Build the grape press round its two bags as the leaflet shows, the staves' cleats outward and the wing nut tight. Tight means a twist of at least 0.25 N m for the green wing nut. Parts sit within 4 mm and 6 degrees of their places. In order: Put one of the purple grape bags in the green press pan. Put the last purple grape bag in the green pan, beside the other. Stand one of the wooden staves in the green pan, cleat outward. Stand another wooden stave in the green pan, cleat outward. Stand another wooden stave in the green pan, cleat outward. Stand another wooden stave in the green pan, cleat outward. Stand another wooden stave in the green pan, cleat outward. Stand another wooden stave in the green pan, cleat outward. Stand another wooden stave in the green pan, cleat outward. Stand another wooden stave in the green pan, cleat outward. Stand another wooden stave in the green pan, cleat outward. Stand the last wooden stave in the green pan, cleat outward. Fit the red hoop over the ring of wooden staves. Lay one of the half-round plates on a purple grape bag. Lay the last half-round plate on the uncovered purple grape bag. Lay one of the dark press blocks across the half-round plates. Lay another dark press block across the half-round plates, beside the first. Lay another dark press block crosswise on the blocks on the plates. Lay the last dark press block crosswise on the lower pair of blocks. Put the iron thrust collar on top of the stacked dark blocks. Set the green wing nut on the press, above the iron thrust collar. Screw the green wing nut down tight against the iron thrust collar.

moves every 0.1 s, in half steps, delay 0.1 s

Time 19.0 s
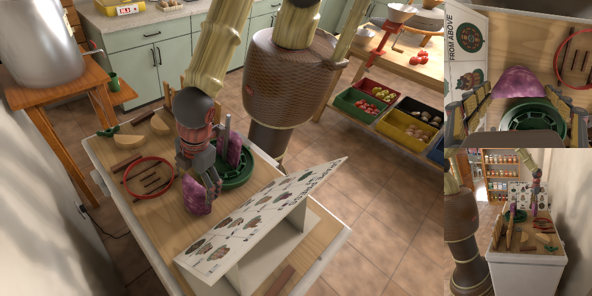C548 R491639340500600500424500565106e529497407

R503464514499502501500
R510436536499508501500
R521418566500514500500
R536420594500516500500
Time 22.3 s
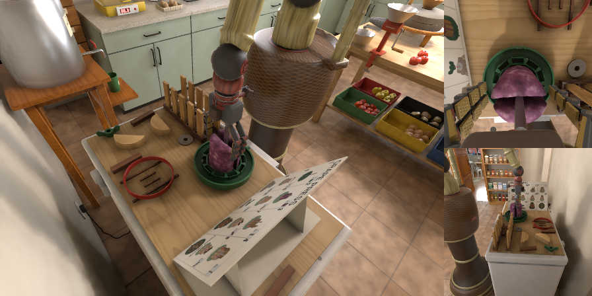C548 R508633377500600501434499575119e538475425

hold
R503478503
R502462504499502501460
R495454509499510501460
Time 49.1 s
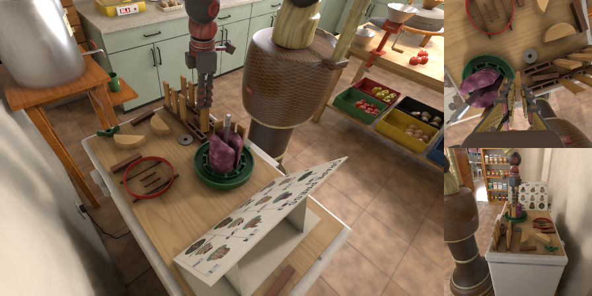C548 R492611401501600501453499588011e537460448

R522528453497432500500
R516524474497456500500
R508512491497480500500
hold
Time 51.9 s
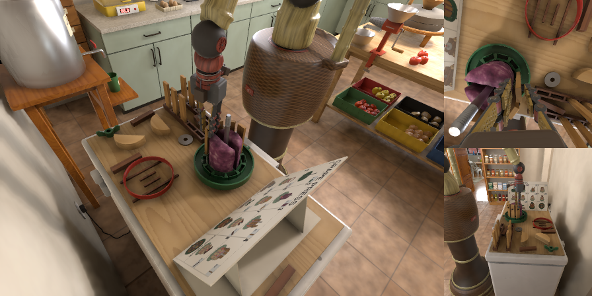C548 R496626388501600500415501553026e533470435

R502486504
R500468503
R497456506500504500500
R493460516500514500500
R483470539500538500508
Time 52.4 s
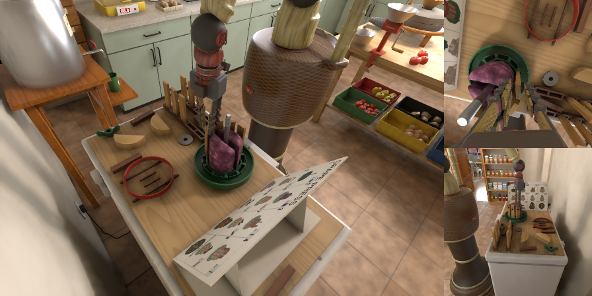C548 R496621388501600500415501553026e535467438

R467476562500566500500
R455480584500588500500
R448482597503602500500
R445488600501608501500
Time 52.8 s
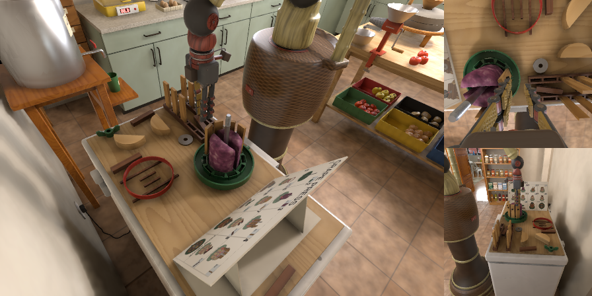C548 R489616401501600499451501587029e533463448

R444496601501610501500
R443510602501610501500
R440520603503610500500
R445526597503604500500
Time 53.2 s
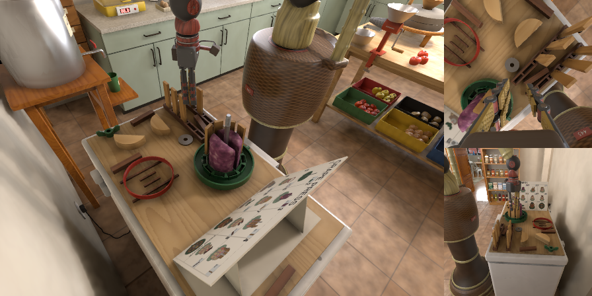C548 R477616421500600499525501597034e526463458

R451528585503590500500
R465530563503566503500
R481536537503538503500
R495542517503516503500
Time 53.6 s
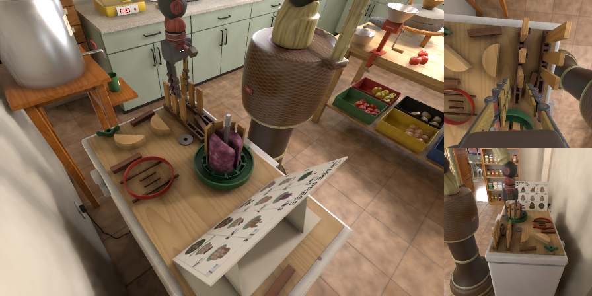C548 R468622435501600499571500571034e520465462

R499544504501504501500
R501536501
hold
hold
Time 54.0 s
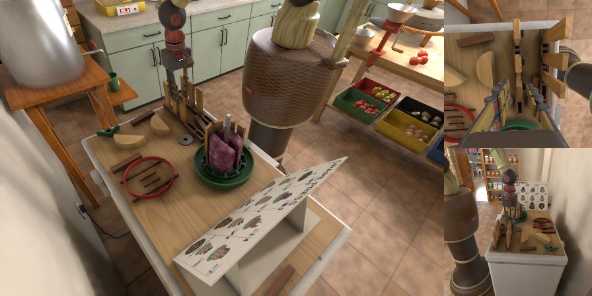C548 R467631437501600500576499565034e515471460

hold
hold
R503498500499500501483
R504498501499502501466
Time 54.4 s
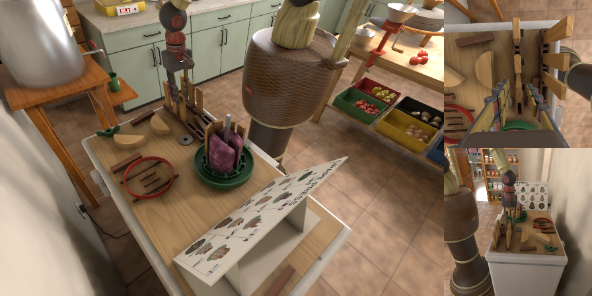C548 R468631437500600500576500565034e515471460

hold
R503496503500500500500
hold
hold
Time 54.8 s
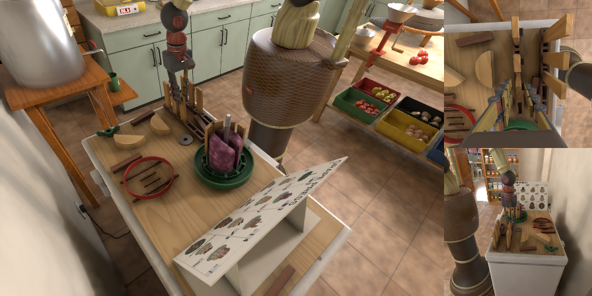C548 R468631437500600500576501565021e515471460

R500498503
hold
hold
R501494501
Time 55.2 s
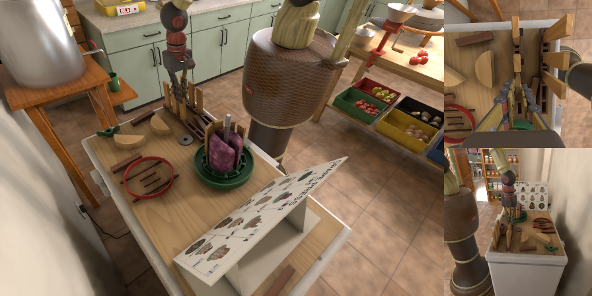C548 R468631437500600500576500565011e515471460

R501480501
R501462501
R503456497500494500500
R507460490500484500500
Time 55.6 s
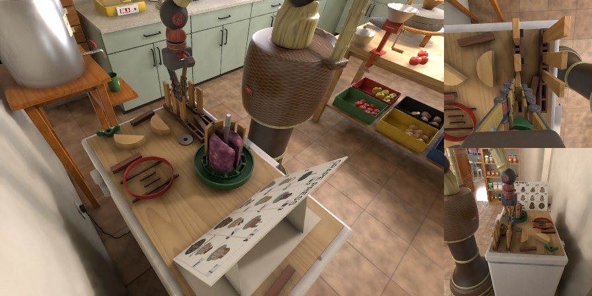C548 R468627437500600500576500565011e519467462

R510466469500462500500
R514466447500438500500
R520466429499416499500
R525466417499404499500
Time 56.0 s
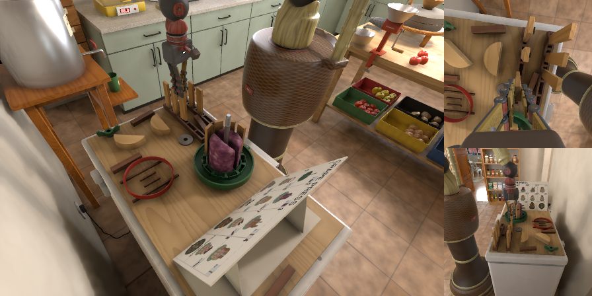C548 R470621431499600500558500582011e522465460

R527466413499398499500
R527466413499398499500
R527466413499398499500
R530470413499398499500
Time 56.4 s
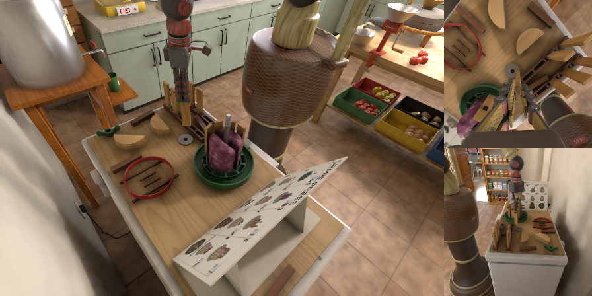C548 R475614413499600500492500600011e528463453

R532474413499398499500
R535478412499398499500
R541490418499398499500
R546504425499398499500
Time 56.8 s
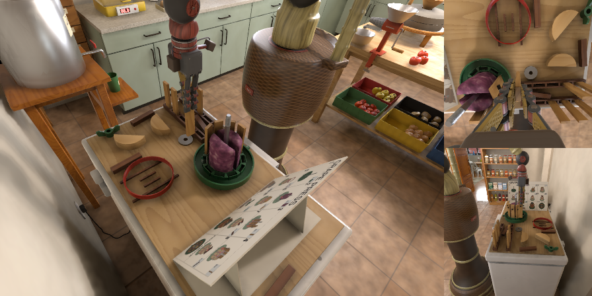C548 R481609395500600500429499570011e532463445

R549522436499404499500
R549532447499414499500
R541532465499436499500
R528522479499460499500
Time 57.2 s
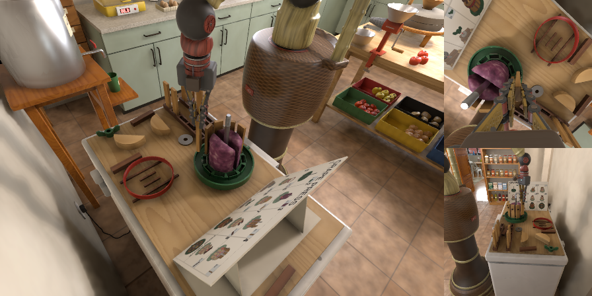C548 R492614379500600501400500505011e535468435

R514510494499482499500
hold
R499496504497500500500
hold
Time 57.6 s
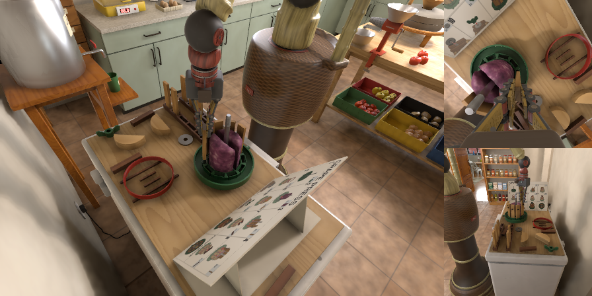C548 R494617377500600501400500492011e535469434

hold
R503496503
hold
hold
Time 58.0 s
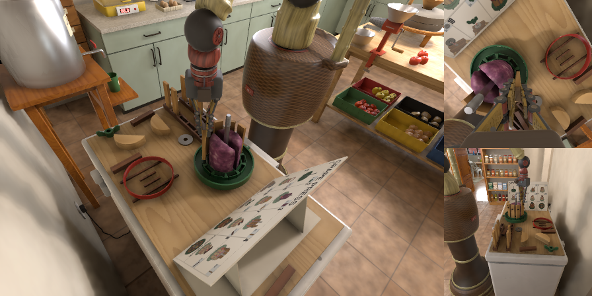C548 R494617377500600500400500493011e535469434

hold
R502496504
hold
Re489500482
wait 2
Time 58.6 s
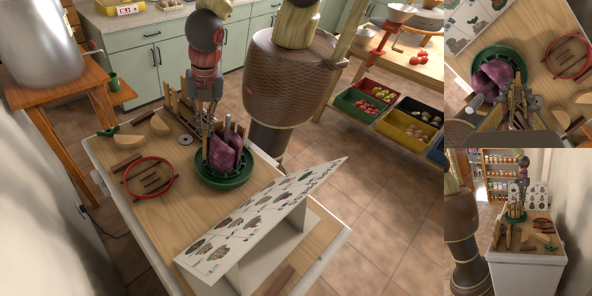C548 R494617378500600500400500493011e535469434

R503508503
R506518505
R506526505
R503524503
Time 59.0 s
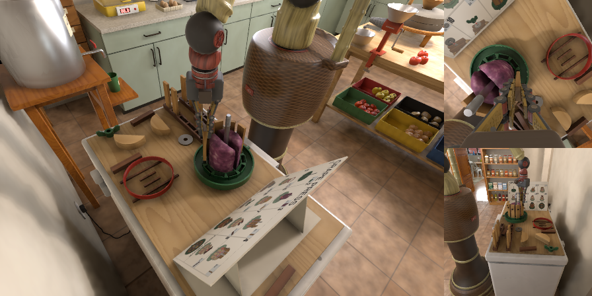C548 R494619378500600500400500493011e534469433

R501524501
R500524503500500500515
R502514504
hold
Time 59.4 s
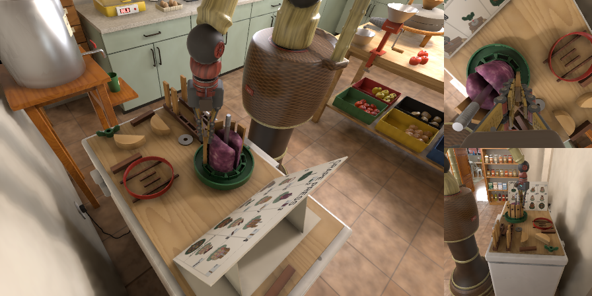C548 R495625378500600500400500493011e533473430

R502498504
hold
hold
hold
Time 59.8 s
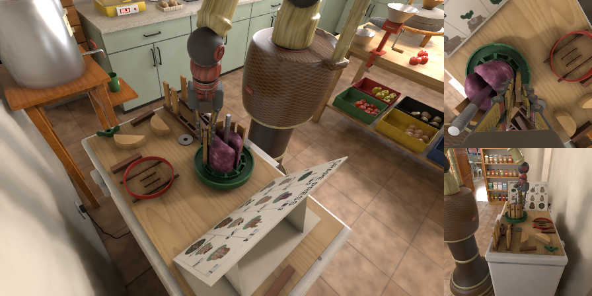C548 R495626378500600500400500493022e533473430

hold
hold
hold
hold
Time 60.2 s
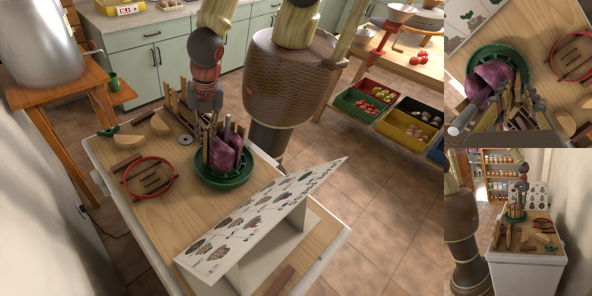C548 R495626378500600500400500493026e533473430

hold
R499496501
hold
hold
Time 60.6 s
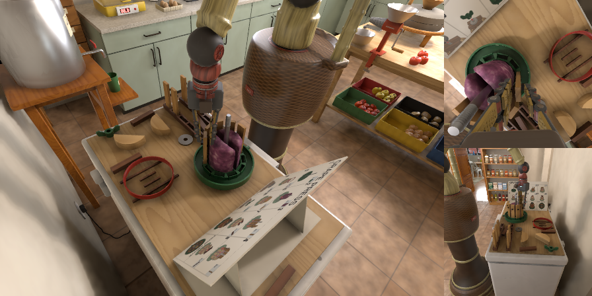C548 R494626378500600500400500493026e532473430

hold
R503478503
R502462504
R500456511499508501500
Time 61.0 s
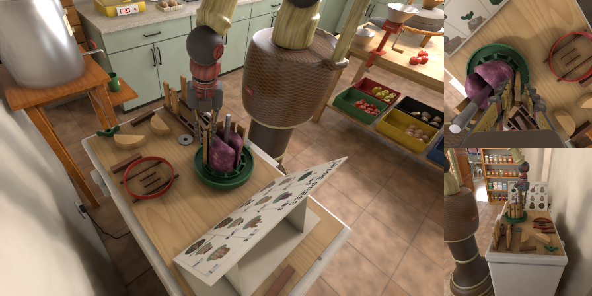C548 R494624377500600500400500493026e533473430

R501468525500520500508
R499476551500546500500
R497482577500570500500
R496484598500590500500
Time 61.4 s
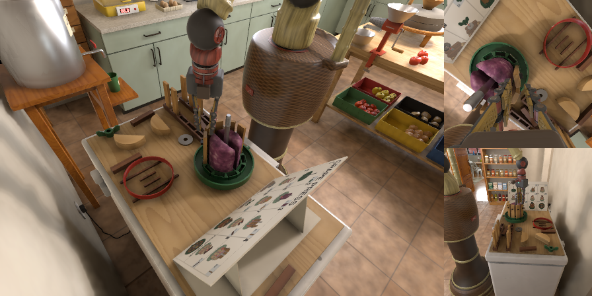C548 R494618384500600500401500514026e535467435

R497484609500602500500
R497484615501606501500
R497486615503606500500
R495490611503606500500
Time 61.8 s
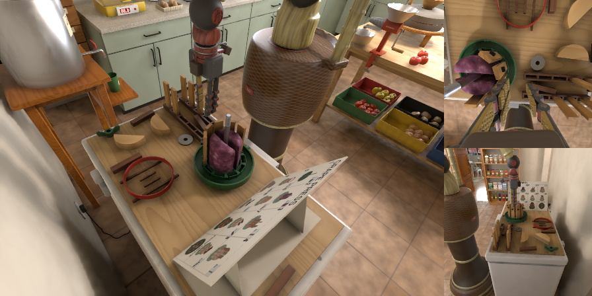C548 R493615406499600499434500575034e536461448

R491496609503606500500
R481504608501606501500
R475514608501606501500
R473522608503606500500
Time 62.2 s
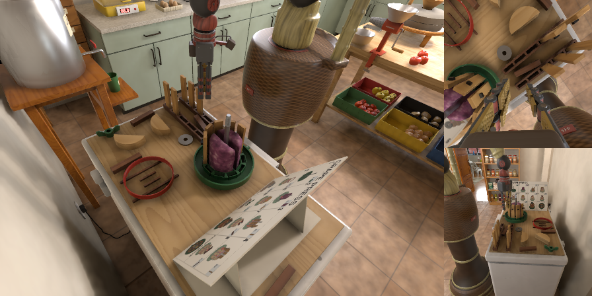C548 R490615427499600499502501600034e536457459

R474522604503604500500
R475522591503592500500
R483524574501574501500
R489530547501546501500
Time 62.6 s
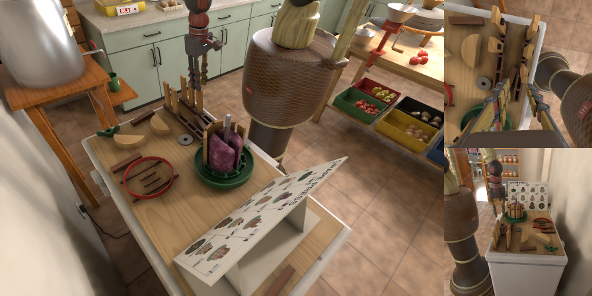C548 R485621448500600499569500572034e529459469

R495536523501522501500
R499542507
R501542501
R500526500
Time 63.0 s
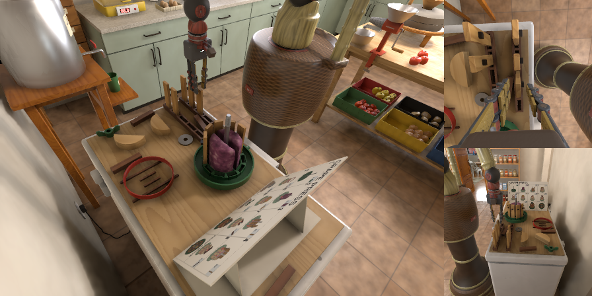C548 R484630451500600500576500565034e523465467

R503508503
hold
hold
hold
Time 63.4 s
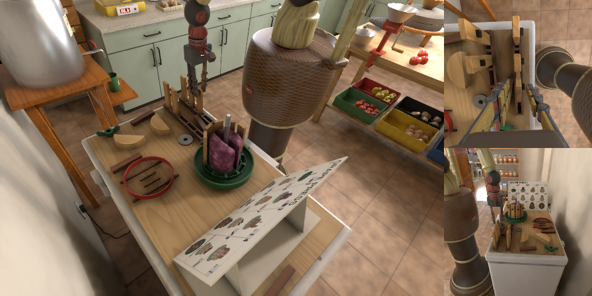C548 R484631451500600500576500565034e522465467

R500498503500502500483
R499498504500502500466
hold
hold
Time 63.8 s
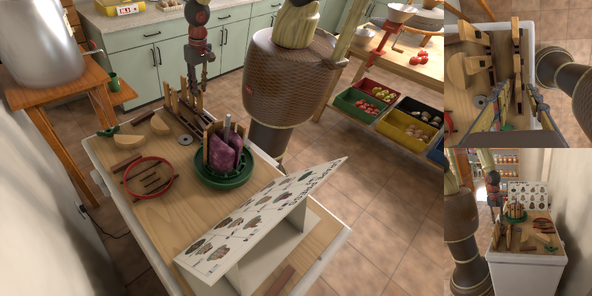C548 R484631451500600500576500565034e522466467

hold
hold
hold
hold
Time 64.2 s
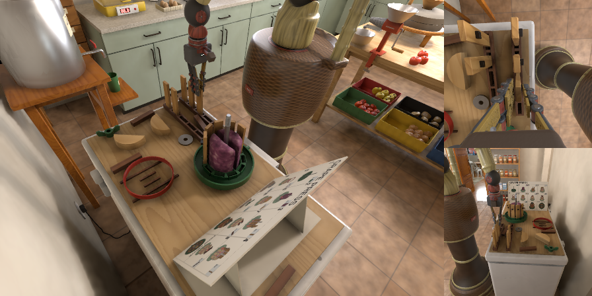C548 R484631451500600500576500565014e522466467

hold
hold
hold
R501494501
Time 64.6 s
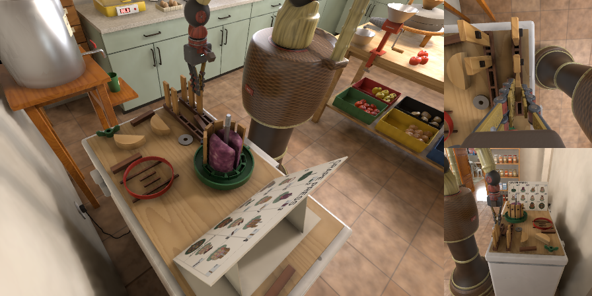C548 R484631451500600500576500565011e522466467

R501478501
R501460501
R501454493500492500500
R501460479501480499500
